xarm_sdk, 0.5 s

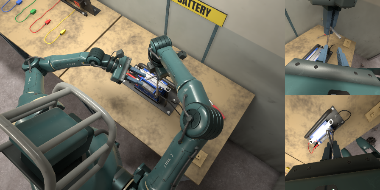R 476 11 1052, -1 -1 -100, -49 -87 1, 7. L 430 68 1033, 31 -85 -43, -94 -34 0, 30. Base. Camera 115 -216 1861, 29 26 -92, 61 -79 -4
right.set_servo_cartesian([476.3, 11.3, 1052.2, 179.2, 0.1, -29.4])
right.set_gripper_position(55)
left.set_servo_cartesian([429.8, 67.7, 1033.4, -179.8, -64.8, -70.2])
left.set_gripper_position(232)
base.move(0.0, 0.0, 0.0)

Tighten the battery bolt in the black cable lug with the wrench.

right.set_servo_cartesian([474.2, 10.2, 1052.2, 179.4, 0.4, -53.9])
right.set_gripper_position(0)
left.set_servo_cartesian([429.6, 67.8, 1033.3, -179.8, -64.9, -70.2])
base.move(0.2, 0.1, 0.0)
